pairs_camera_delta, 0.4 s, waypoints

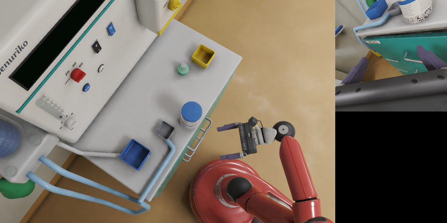R 208 121 1050, -92 22 33, 0 -83 55, 110. Camera 1917, -1 -28 -96

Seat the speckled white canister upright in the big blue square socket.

position x=-9 y=-12 z=-16 rotation rx=+0.6 ry=+5.2 rz=+5.2
